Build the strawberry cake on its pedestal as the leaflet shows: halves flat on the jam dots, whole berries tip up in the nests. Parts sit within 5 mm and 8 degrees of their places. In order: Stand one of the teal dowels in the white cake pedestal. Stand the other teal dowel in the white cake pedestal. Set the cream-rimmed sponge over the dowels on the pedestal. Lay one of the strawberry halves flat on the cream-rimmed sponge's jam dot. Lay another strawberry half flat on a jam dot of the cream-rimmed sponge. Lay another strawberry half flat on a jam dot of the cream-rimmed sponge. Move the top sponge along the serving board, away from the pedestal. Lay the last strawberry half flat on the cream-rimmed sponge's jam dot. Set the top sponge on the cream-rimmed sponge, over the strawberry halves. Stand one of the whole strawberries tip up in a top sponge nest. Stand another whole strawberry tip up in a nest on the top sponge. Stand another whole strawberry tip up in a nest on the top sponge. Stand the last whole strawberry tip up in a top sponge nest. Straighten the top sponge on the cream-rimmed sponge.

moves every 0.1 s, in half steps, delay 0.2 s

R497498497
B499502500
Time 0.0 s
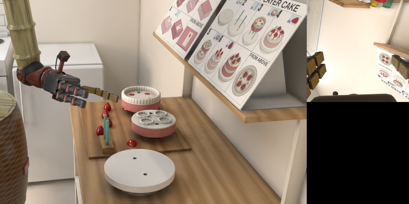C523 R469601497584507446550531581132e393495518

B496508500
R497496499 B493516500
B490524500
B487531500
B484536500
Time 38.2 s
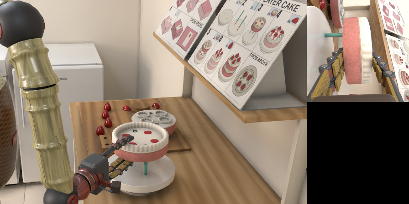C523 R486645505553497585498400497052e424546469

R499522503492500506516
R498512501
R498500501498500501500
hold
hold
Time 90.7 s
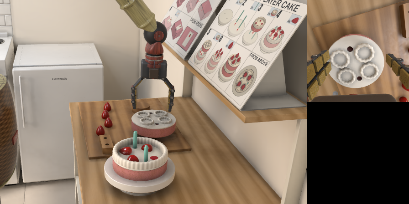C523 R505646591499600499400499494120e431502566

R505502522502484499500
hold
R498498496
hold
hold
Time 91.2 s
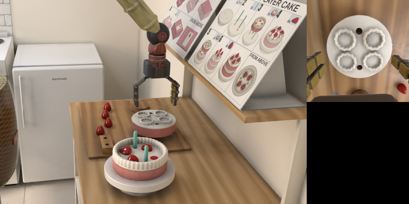C523 R507648600500600499403500474132e433507572

hold
R498514496502502499500
R498530494
R498538494500502500500
R500532496502502499500
R497526497502502499500
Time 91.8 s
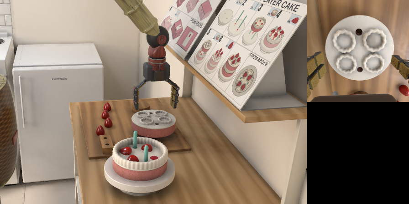C523 R507652599500600500403500475132e434510572

R497520497
R497510499
R497502499
hold
R497496497500500500477
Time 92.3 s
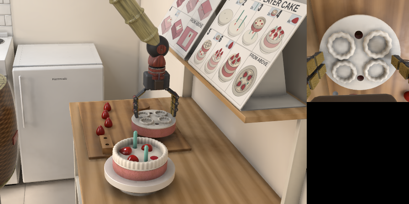C523 R507660599500600501403500477132e437515573

hold
hold
hold
hold
hold
hold
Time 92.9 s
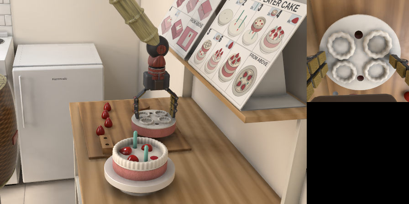C523 R507660599500600501403500477122e437515573

hold
hold
R497496497500500500497
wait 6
R499484498
R498470501
R496456521
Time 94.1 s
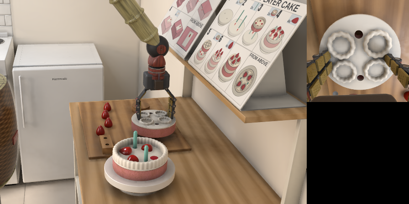C523 R507659599500600500403500477111e437514573

R488456544
R480466571
R478480592
R475492600
R475496600
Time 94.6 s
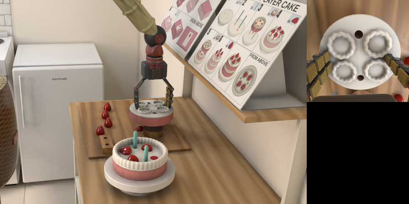C523 R504652611500600500403500477111e433510577

R474494598
R474490598
R474490598
R474494593
R478500581
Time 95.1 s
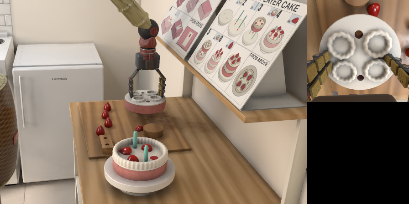C523 R498652638500600500403500477111e429514592

R483506563
R490518532
R496524510
R498520496
R498512496
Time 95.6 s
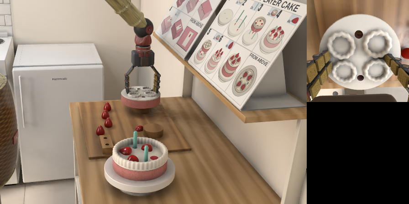C523 R494656656500600500403500477111e426522602

hold
hold
hold
hold
hold
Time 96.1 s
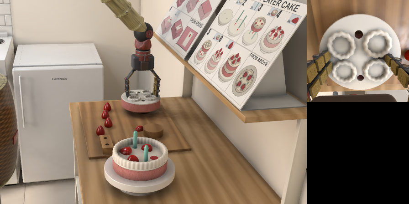C523 R494659656500600500403500477111e427524603

hold
R498492494
hold
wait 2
R499500498500500500505
R501504497500500500510
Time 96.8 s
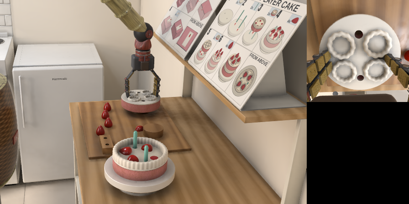C523 R494659655500600500403500477111e427524603

R501506497
R501508497502500499512
hold
hold
R494500496499500498500
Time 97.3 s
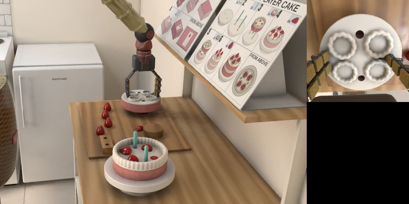C523 R495660656500600501403500477118e428526603

R495496498499498498500
R496496502500492500500
R496496506500486500500
R496498506502482499500
R496498506502482499500
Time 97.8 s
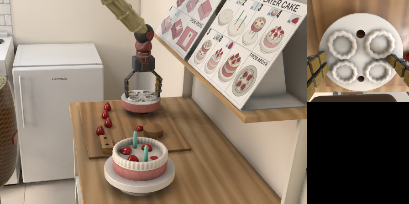C523 R494661656500600500404500473124e428526603

hold
R497496499
hold
hold
R494480496499498498500
R493464494499496498500
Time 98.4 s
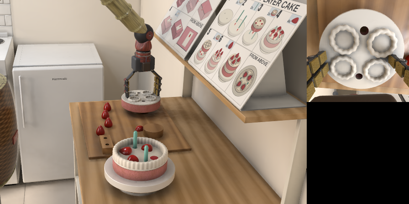C523 R494661657500600501407500464124e428527604

R496444491499484498500
R497440482500466500460
R499458472500442500460
R499484461498426501460
R497498456498418501500
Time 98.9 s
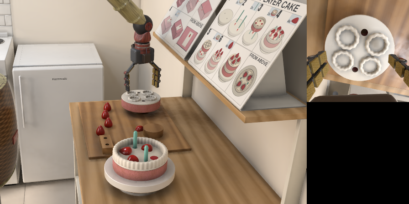C523 R494650655501600501415501447124e425519602

R497498458500416500500
R497498456499416498460
R497498456499416498460
R495498457498418501460
R497498456498418501460
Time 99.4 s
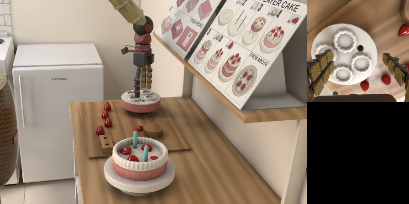C523 R493651644501600501477501403100e426514596

R497498456499416498462
R497498458499416498500
R497498456497416499500
R497498456498416501500
R497498456500416500500
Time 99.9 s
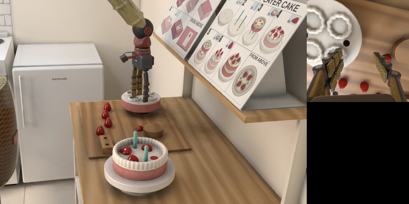C523 R493651632500600501560501420057e426510589

R497500456500416500500
R497498456499416498500
R497498456499416498500
R497500456497416499500
R497502456498416501500
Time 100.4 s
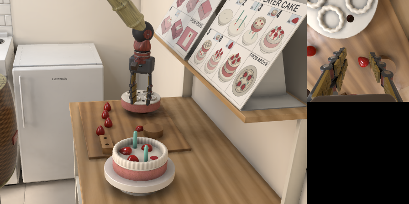C523 R493652622500600501598501478048e427508585

R497508458500416500500
R497518458500418500500
R495540461499426498500
R496558469499440498500
R497558482500466500500
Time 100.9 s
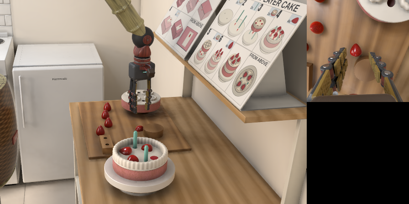C523 R493655610499600500585501553048e428507580

R500544494
R497522497
R497504497499500498500
hold
R497494499
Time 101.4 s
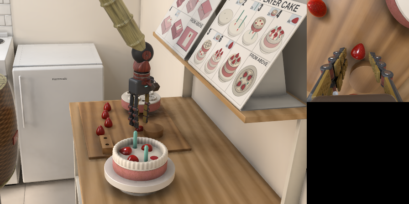C523 R493668607499600500572501570048e433515580

R497496499
hold
hold
R498498501
hold
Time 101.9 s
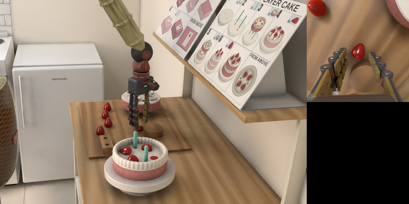C523 R493667607499600500572501570048e433515580

hold
hold
R498508496
R498522496502500499500
R498526496
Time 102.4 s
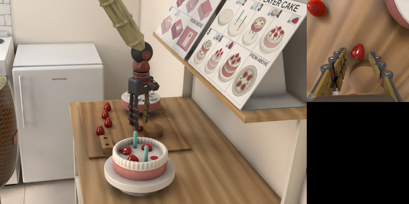C523 R493668608499600500572501570048e433515580

R498520496
R497510497
hold
hold
R499496498499500498483
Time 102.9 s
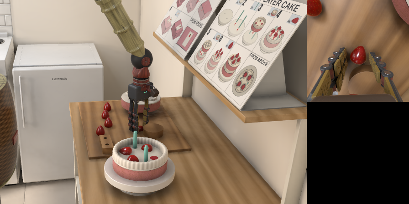C523 R493674607499600500572500570048e434520580

hold
hold
hold
hold
hold
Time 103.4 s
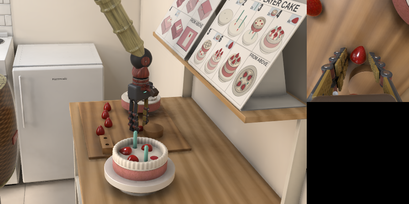C523 R493674607500600500572500570039e434520581

hold
hold
R497496499502500499496
hold
hold
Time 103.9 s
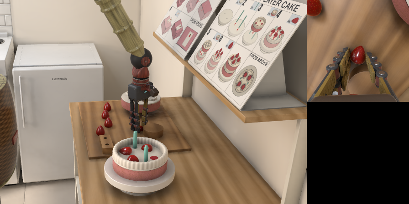C523 R493674607500600500572500570034e434520581

hold
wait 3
R497478497
R497456497
R498426496
R497408493499502503500
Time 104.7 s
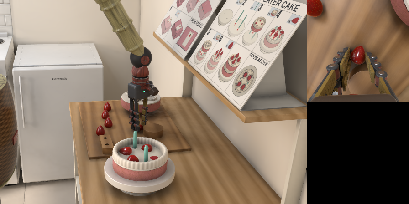C523 R493669608501600501572499570033e433516580

R503400475499516503500
R505410450501534502500
R511434422501556502500
R515454401501570502500
R517466391499576503500
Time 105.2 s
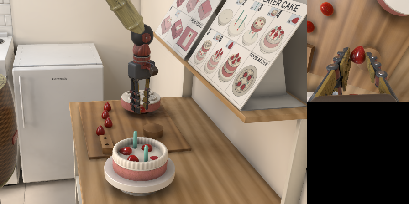C523 R494647598500600501586499550033e426500571

R518468393498578501500
R516468393498578501500
R516468393498578501500
R516466393498578501500
R515470392498578501500
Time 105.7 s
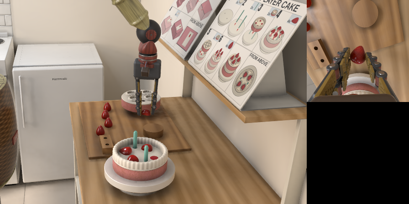C523 R499640573500600501599500488033e426495558

R517474391500580500500
R517480391500580500500
R516486389498578501500
R516490389498578501500
R517494391499576498500
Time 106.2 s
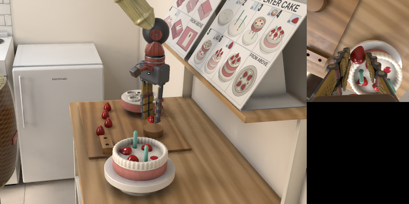C523 R504634544500600501565501424033e426492543

R515498396499572498500
R511498417498558501500
R507498445498540501500
R504498472497520499500
hold
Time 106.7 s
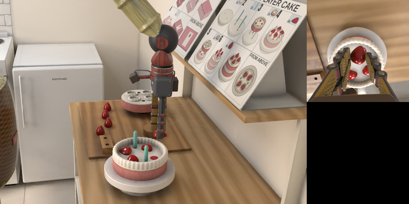C523 R509634518499600501507501400033e429495530

hold
R495496504500500500500
R494498502
R484500504
R474504505
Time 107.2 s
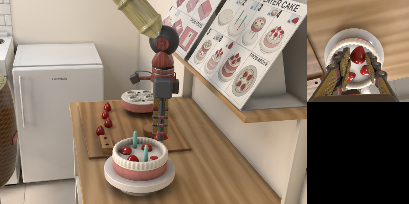C523 R509634516500600500501500400033e429495528

R476522504500502500500
R484542503
R494554502
R501554502
R498542501
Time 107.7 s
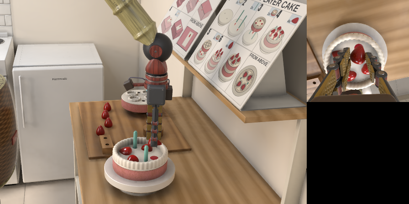C523 R505640517500600500500500400033e429497528

R496526500
R496516500
R496514500500500500510
R498506501500500500506
hold
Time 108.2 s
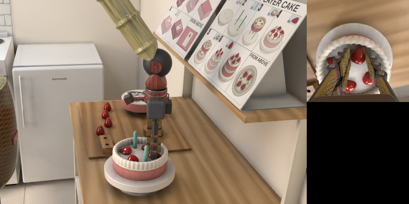C523 R505650517500600500501500400033e433503528

R500496500
hold
hold
hold
hold
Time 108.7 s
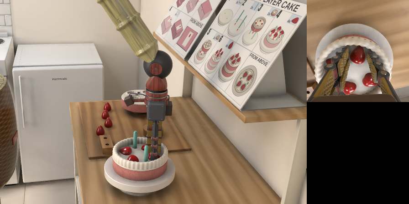C523 R505651517499600500501500400039e434504527

hold
hold
R496496502
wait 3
R497478499499500498500
R499456498
R499428498
R495414504500498500500
R494412526500490500500
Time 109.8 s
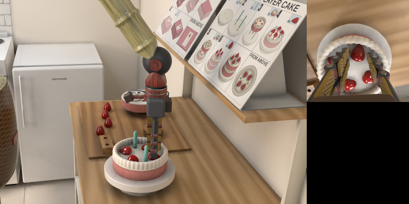C523 R505647517500600500501500400039e432501528

R492428553501480502540
R491464582501470502540
R491498602500462500540
R489514609500458500540
R489514609500458500540
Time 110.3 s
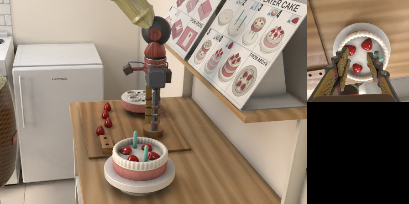C523 R504629527501600500514500401039e424490534

R487512608501458502540
R486512606503458501540
R488512605502458499540
R488514605502460499540
R489514604502460499540
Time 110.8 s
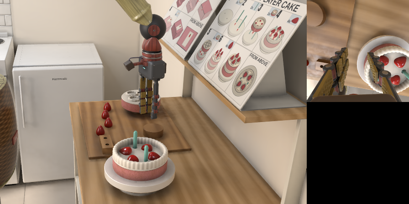C523 R501633556500600500551500414046e424491548

R489512604502458499540
R489512604502458499540
R488512605503460501540
R487512603503460501540
R489512604502460499535
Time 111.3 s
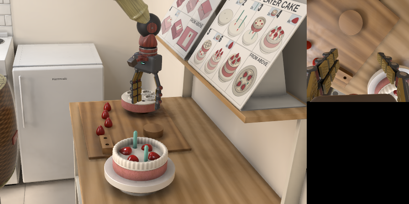C523 R499638585500600500580500440089e425495563

R487512603502460499500
R487512603502462499500
R488510605502462499500
R488512605502462499500
R489512602502462499500
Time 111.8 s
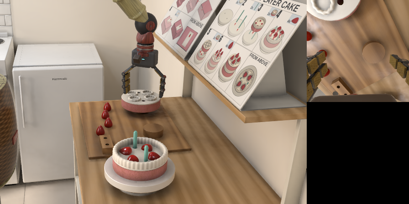C523 R495642617500600500597500477132e425503582

R489512602502464499500
R489510602502464499500
R488512596502466499500
R490508576502474499500
R493504551503482501500
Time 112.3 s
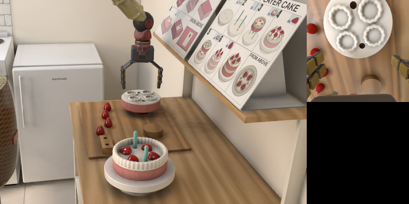C523 R493646643499600499600501509132e424511595

R497498523
R497496503
R496496495502500499500
hold
R499500498
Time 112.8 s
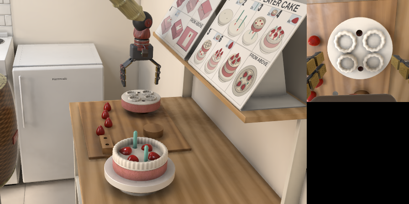C523 R492648655499600500597501523132e424517601

R501514497
R500530496501500497500
R500536494
R498532496
R498524496
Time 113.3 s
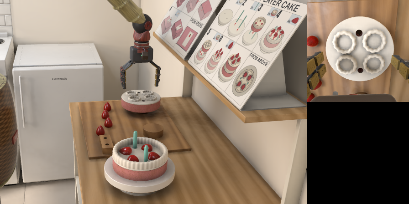C523 R492652655499600500597500524132e425519602

R497520497
R499510498
hold
hold
R497494497499500498477
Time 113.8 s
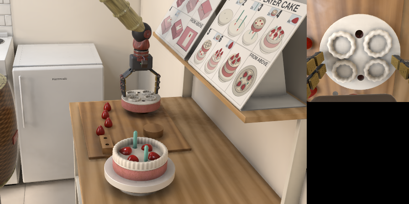C523 R492659655500600501597500524132e426523603

hold
Re512512508
hold
hold
hold
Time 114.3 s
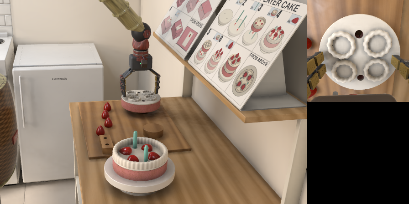C523 R492659655501600500597499524132e426523603

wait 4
R497496497500500500497
hold
R498496494
hold
hold
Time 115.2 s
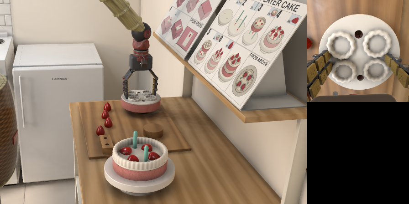C523 R492659655501600500597499524111e426523603

hold
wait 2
R497480497
R498464494
R499440487
R498424470502498499500
